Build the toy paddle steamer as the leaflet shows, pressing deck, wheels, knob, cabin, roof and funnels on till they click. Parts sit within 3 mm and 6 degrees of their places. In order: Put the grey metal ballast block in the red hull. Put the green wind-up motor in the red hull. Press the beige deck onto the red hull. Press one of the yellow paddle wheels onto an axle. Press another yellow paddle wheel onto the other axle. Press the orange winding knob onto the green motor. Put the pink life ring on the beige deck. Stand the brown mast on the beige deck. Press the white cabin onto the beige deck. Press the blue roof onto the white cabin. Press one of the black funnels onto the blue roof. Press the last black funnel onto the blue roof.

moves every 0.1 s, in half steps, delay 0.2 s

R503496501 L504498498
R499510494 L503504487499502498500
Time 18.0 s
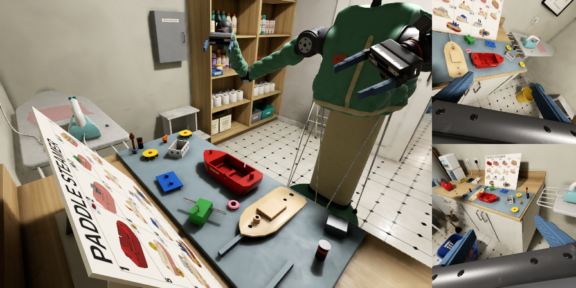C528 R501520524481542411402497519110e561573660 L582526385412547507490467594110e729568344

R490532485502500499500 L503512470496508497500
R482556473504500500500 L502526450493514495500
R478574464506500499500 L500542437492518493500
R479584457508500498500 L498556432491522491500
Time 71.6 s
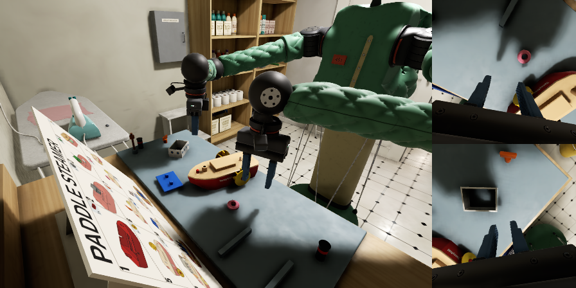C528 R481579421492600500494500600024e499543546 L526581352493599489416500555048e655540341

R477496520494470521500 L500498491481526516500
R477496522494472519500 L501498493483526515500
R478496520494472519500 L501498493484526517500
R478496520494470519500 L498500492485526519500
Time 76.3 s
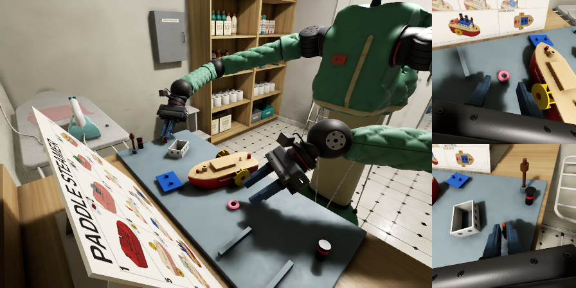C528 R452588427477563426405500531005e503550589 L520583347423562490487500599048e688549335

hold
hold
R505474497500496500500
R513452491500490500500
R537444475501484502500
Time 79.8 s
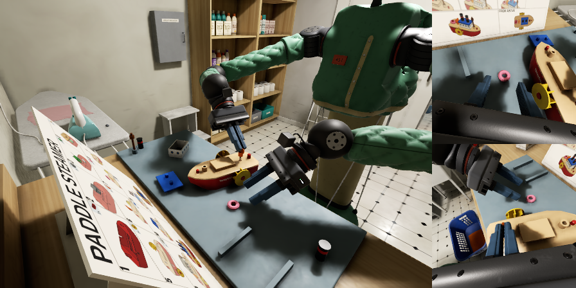C528 R519573381535564431411500455004e501552544 L520583346422562490487500599048e688550335

R501508502
R502508504
R500508504
R500504504
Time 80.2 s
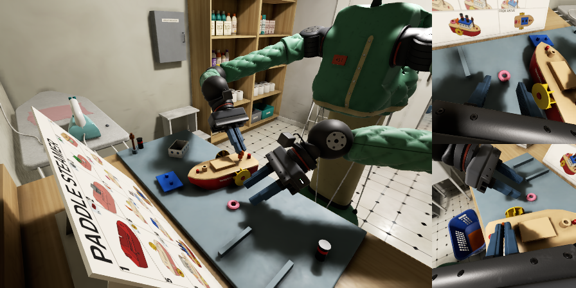C528 R519575380535564431411500455004e502553544 L520583346422562490487500599048e688550335

hold
hold
R501506502
R503516501
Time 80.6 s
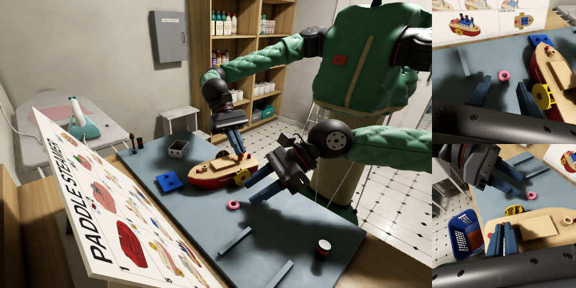C528 R519576381535564431411500455004e502554545 L520583347422562490487500599048e688550335

R502524499500500500500
R502532499
R504536498
R503540496
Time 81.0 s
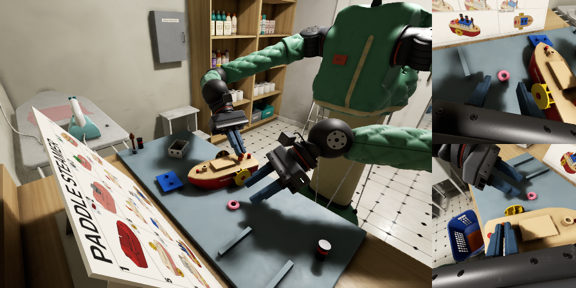C528 R519577381535562430411499455004e502555545 L520583347422562490488500599048e688550335

hold
hold
R502524499 L484508499502502499500
R501508502504500500510 L470518497
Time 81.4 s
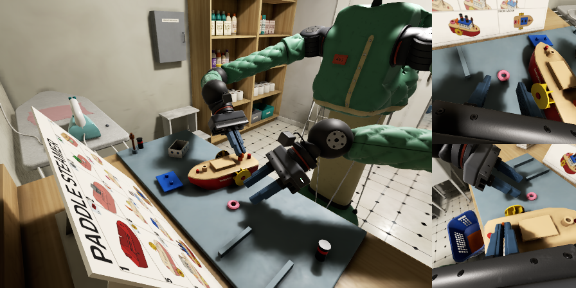C528 R519577381535562430411499455004e503556545 L520583347422562490488500599048e688550335

R502502504 L462524499
R502500504 L464524500
R502498504 L474516502
L484508503
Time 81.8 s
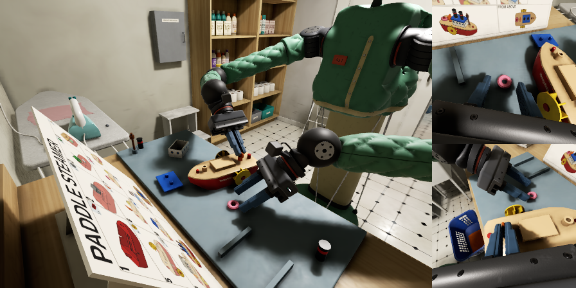C528 R519577380536563431411501455014e502555545 L512590345423563491488499599048e681553337

L492502502
hold
L500498504
L500498504500500500476
